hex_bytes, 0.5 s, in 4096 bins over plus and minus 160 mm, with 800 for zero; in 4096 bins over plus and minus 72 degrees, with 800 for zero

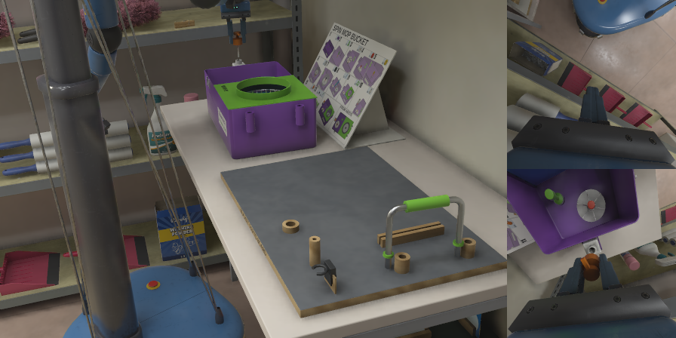R -79 455 1973, 0 100 0, -100 0 -6, 30. L -596 816 1904, 0 100 0, -78 0 -63, 0. Base. Camera 1487, -2 43 90, 100 6 0

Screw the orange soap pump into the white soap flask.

7F3804A387F9816800FEA800800800800800800FFF800800800
